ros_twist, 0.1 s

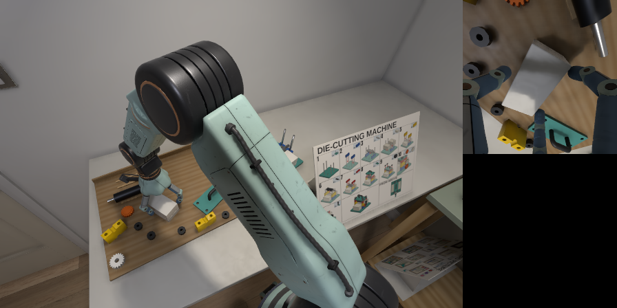R 487 91 53, 0 0 -100, 32 -95 0, 88, tips 0 -53 147, 45 26 147, -45 26 147. Base. Head -39 48. Camera 34 160 721, 52 -42 -74, -63 -78 0

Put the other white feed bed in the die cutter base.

twist: {linear: {x: 0.000, y: 0.000, z: 0.000}, angular: {x: 0.00, y: 0.00, z: 0.00}}
gripper: {position: 0.087}
thumb: {thumb_x: 0.000, thumb_y: 0.026, thumb_z: 0.000}
index: {index_x: -0.022, index_y: -0.011, index_z: 0.000}
middle: {middle_x: 0.022, middle_y: -0.010, middle_z: 0.000}
cmd_vel: {linear: {x: 0.000, y: 0.000}, angular: {z: 0.00}}
head: {pan: 0.00, tilt: 0.00}
